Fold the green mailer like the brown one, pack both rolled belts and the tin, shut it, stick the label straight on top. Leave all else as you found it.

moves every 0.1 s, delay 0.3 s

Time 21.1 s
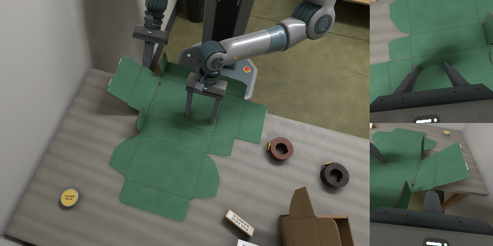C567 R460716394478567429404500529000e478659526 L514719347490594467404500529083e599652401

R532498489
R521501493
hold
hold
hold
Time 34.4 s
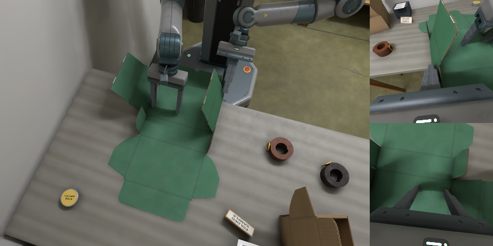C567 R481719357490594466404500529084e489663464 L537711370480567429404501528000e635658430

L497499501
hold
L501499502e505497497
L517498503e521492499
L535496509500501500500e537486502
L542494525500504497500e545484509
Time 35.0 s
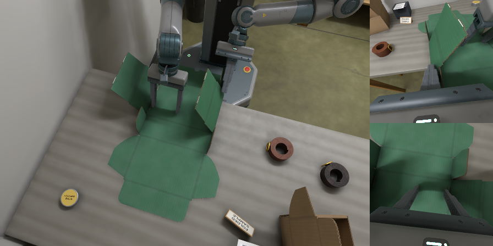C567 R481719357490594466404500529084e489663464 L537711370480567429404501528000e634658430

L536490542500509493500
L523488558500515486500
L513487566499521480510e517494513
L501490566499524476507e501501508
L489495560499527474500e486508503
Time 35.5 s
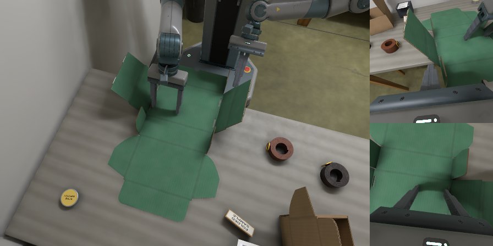C567 R481719357490594466404500529084e489663464 L549709377478568430406503533000e647653432

L468504545499527473508e462518496
L451513528499528473532e442523488
L441520511499526475500e431522480
L443525500500523478536e434516477
L459526488500515485500e453508478
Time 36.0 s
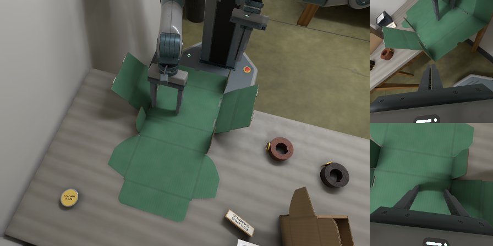C567 R481719357490594466404500529084e489663464 L549706404478575437430533563012e647654435

L477527479500508493540e474501481
L490526472501503498537
L494525470501501500500
L493518467
L491511466
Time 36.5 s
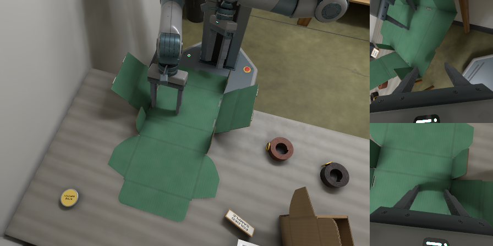C567 R481719357490594466404500529084e489663464 L528716403483579442464550579102e623660427

L490503470
L493499479
L496491490501500500500
L500483498502500500500e501496490
L500475500505501500500
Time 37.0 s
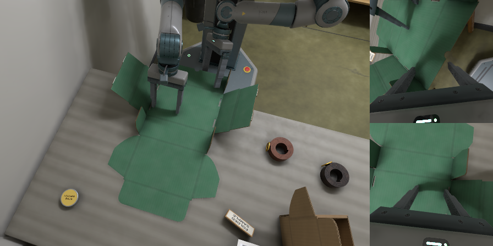C567 R481719357490594467404500529084e489663464 L524724388483580443464549579109e619658419

L498470498507502502500
L494468491509503503500
L492469485510504504500
L490472478512504504500
L489478475515503503500
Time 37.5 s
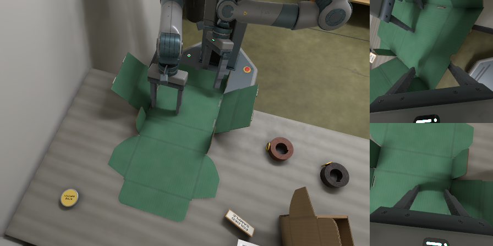C567 R481719357490594466404500529084e489663464 L524717387482583447465545582109e620657415

L489486473521502501500
L489495473527501498500
L490503473531500494500
L491509476531499492500
L491521484523499494500
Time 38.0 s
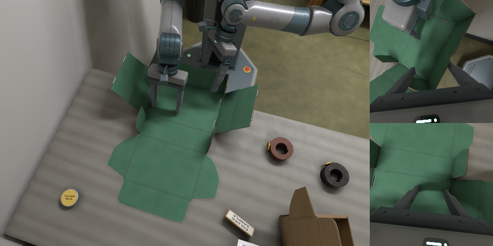C567 R481719357490594466404500529084e489663464 L521706379476591467469525592109e621650402

L492531493513499497500
L494532499
L496524500
L496518500
L497514500
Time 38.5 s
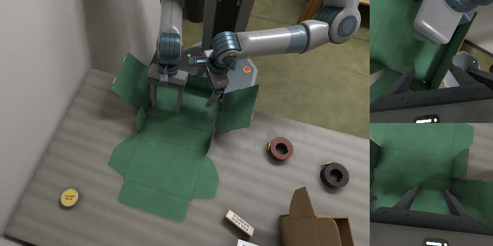C567 R481719357490594467404500529084e489663464 L517712370483598505471490595109e610645390

R500505503 L498512500
R500497503
R499476500502499500500
R496453494502496500500
R492441488503486502500
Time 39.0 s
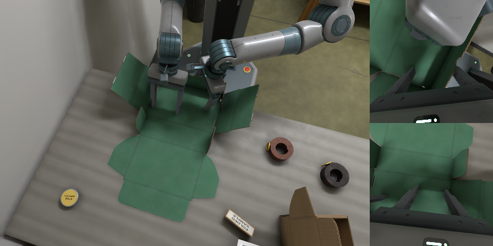C567 R481719357490593466404500529084e489663464 L516719371484599503470492595109e607646392

R488447487505476504503
R484459486506468505500
R482469486507466505500
R482478487508465505500
R483483488508465506505
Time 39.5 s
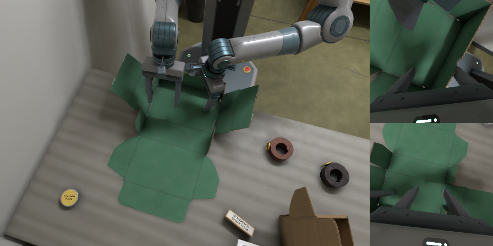C567 R479702354492595468401497515087e484661457 L515719370484599502469494595109e607646392

R483489489507465506500
R483495490507465505504
R483502490507465505500
R483507490507465505503
R483512491507465505500
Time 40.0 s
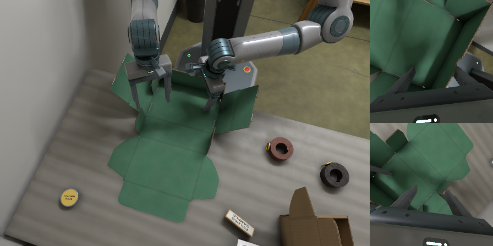C567 R472692348498597477408489462092e465654444 L515719370484599501469494595109e607646392

R483516491507465505504
R483523492507465505500
R484531492506467505500
R488545495504476504500
R494554497502487502500
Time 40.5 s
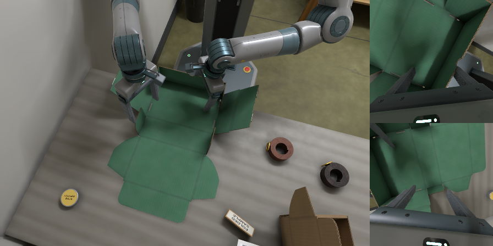C567 R464695344500599488442490419103e451644435 L515719370484599501469494595109e607646392

R499542499
R500522500
hold
hold
hold
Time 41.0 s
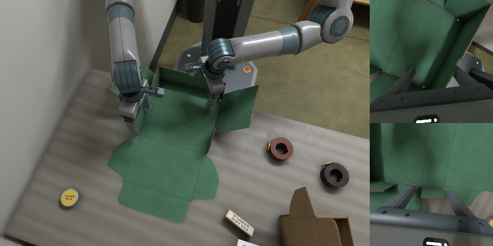C567 R460714342498600494471494404103e450641430 L515719370484599501469494595109e607646392

R500500502
R500498505
R501490508
R503480511
R505473515
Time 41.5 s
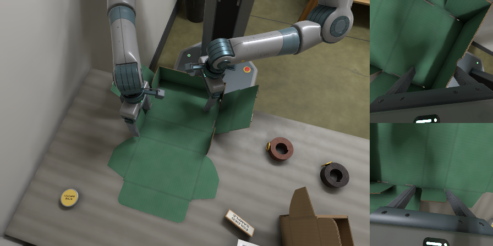C567 R460715342498600493471493404103e451641430 L515719370484599501469494595109e607646392

R507471520
R509473525 L500509503
R511476530502500500487
R513482534504500499500
R514488539507500498472
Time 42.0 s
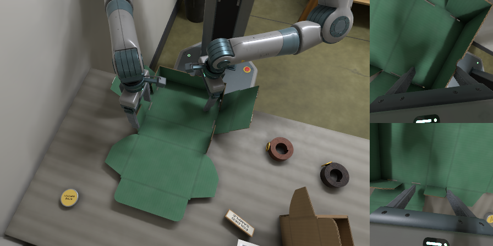C567 R461705347498600492471492405104e447643435 L515719370484599501469494595109e607646392

R516498541510500497500 L500509502504499501500
R515507542511500496500
R512512536510500496500e506510513
R509516530508500497500
R506518520
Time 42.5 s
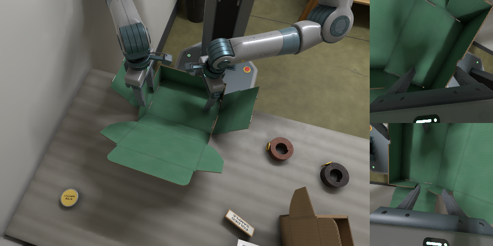C567 R466696361498600495471495404072e444646443 L515719370484599502470494595109e607646392

R503518512
R501519506
R500519504
R500519503
hold
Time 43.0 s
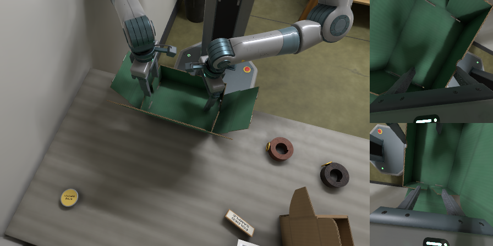C567 R470698370500600499471499404071e445649449 L515719370484599502470494595110e607646392

hold
R498517499
hold
R498517500
R499517504505501498500
R500517509
R501516513505502498500
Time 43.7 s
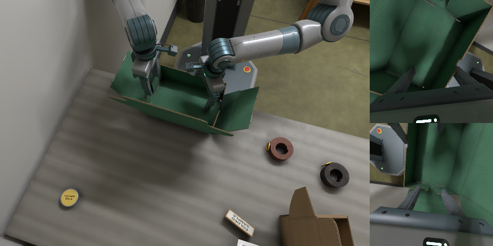C567 R470699371499600499471499404070e445650450 L515719370484599501470494595110e607646392

R501515513504503498500 L500509502
R500512510
hold
hold
hold
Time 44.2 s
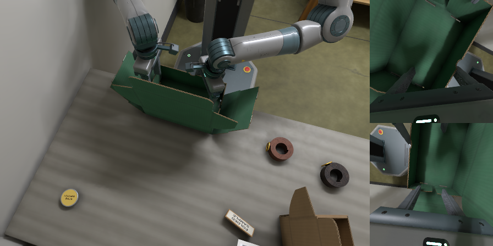C567 R471701375499600500468500405070e445651453 L515719370484599501470494595110e607646392

R501510505503500498496
R501510506
hold
hold
hold
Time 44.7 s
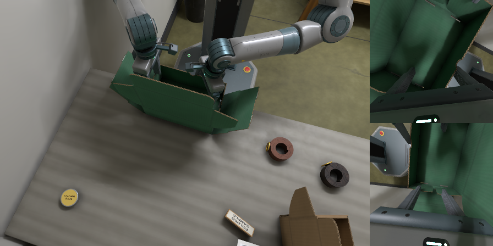C567 R471701375500600501468501405066e445651453 L515719370484599501470494595109e607646392

hold
hold
hold
L500503503
L500495505
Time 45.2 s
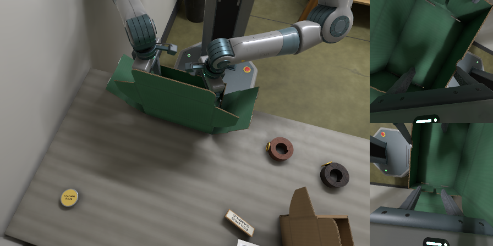C567 R471701376501600502468502405066e445651453 L515719370485599502470494595109e607646392

L501477507e507494492
L502457508
L502440505
L504434501501498501500
L515438490498491502500
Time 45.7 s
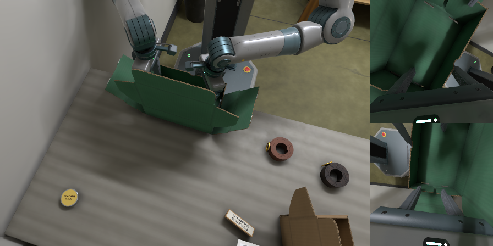C567 R471701376501600503468503405066e445651453 L515715371484599504470492595109e608646391

L529447478495482503496
R501509504 L542457468493475503500
L549464462492471504470
L554472458491470504500
L555480458491470505465
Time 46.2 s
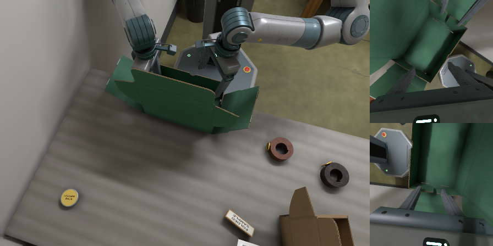C567 R471701376501600503468503405066e445651453 L522689367481598498458493590105e615640385

L555488460492472504500
L552494462492475504460
L550498463493477503500
L547505466493477503486
L533523475493478503500
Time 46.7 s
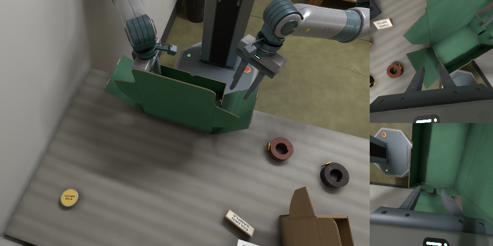C567 R471701376501600503468503405066e445651453 L546679350480595477423499564029e635637389

L515540486493480502500
L489531500495487501500
L469508509
L457487515499498500500
L453481517
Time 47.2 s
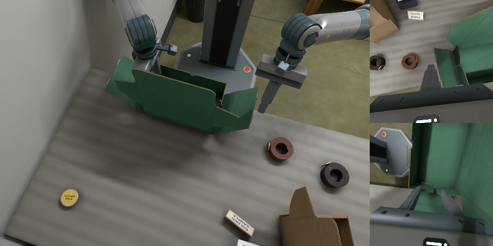C567 R471701376501600503468503405066e445651453 L561687338485591462406500535000e647639399

L452482517e456509489
L452486517500500500521e456508490
L458492515
L465498513500500500540
L475506510500500500537
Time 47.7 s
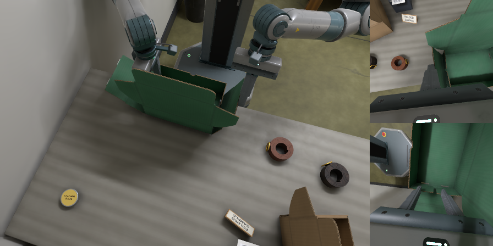C567 R471701376501600503468503405066e445651453 L543683344487591460405500532000e631645398

L481514508500501500535
L484527507
L484538507500501501508
L487545506
L489546505500500500480
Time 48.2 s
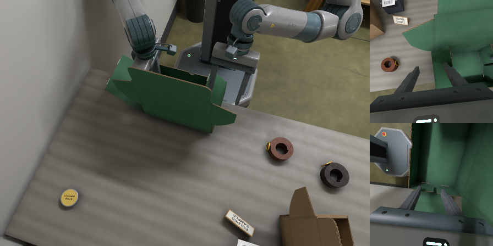C567 R470701376501600503468503405066e445651453 L530685348487591460405500532081e617648397

L489543505e493507511
L490540505500500500480
L494538503
L501538502501501500487
L505533501
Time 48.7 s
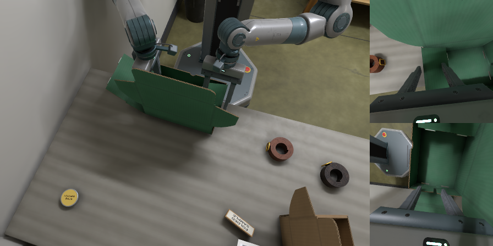C567 R471701376501600503468503405066e445651453 L524703350487591460405500532056e613653403

L508523499
L513509495
L516501495499499500479
L513496496
L510495497499499499490
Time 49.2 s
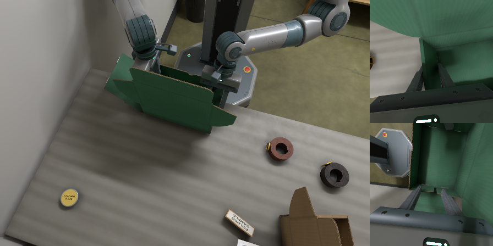C567 R471701376501600504468504405066e445651453 L525716350486591460406500533042e613654407

L507495496499500498490
L504494497500500499491
L503495498499500499493
L501497499500500500495
L501502499500500500495
